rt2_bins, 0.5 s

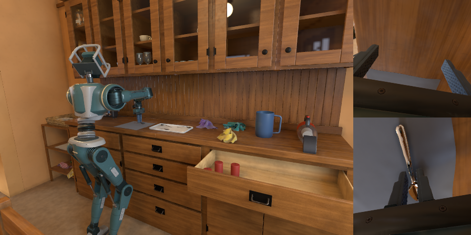R 505 29 215, 0 0 -100, 100 5 0, 16. L 426 300 304, 1 -1 -100, 100 4 1, 110. Base. Camera -770 -1289 599, 80 56 -20, 57 -82 -3

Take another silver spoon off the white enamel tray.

0 126 121 151 128 128 128 218 128 128 128 128 128 128 0 128 128 128
